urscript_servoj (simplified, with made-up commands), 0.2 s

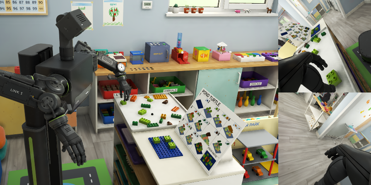R joints 55 139 -60 144 83 -44 46, 276 -441 273, 0 0 -100, 92 -39 0, 81, tips 13 -10 103, 18 89 104, 3 90 105, -11 90 102, -24 88 86. L joints 90 125 -121 95 131 -56 -98, 181 546 49, 0 0 -100, -71 70 0, 45, tips 13 -10 105, 20 -68 105, 5 -68 105, -8 -34 55, -18 -33 50. Torso joints 687. Base. Camera 675 -1260 910, -19 90 -40, 97 23 5
right: servoj([0.9674, 2.4276, -1.0438, 2.5105, 1.4509, -0.7661, 0.8060])
right: rq_move(0)
right: set_thumb([0.013, -0.010, 0.103])
right: set_index([0.018, 0.089, 0.104])
right: set_middle([0.003, 0.090, 0.105])
right: set_ring([-0.011, 0.090, 0.102])
right: set_little([-0.024, 0.088, 0.086])
left: servoj([1.5708, 2.1757, -2.1106, 1.6549, 2.2928, -0.9818, -1.7100])
left: rq_move(111)
left: set_thumb([0.013, -0.010, 0.105])
left: set_index([0.020, -0.068, 0.105])
left: set_middle([0.005, -0.068, 0.105])
left: set_ring([-0.008, -0.034, 0.055])
left: set_little([-0.018, -0.033, 0.050])
set_torso([0.687])
set_base([0.000, 0.000, 0.0000])

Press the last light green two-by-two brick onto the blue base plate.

right: servoj([0.9674, 2.4274, -1.0441, 2.5105, 1.4501, -0.7660, 0.8064])
left: servoj([1.6151, 2.1525, -2.1938, 1.6219, 2.3019, -0.9466, -1.7471])
set_base([0.000, 0.000, 0.0001])
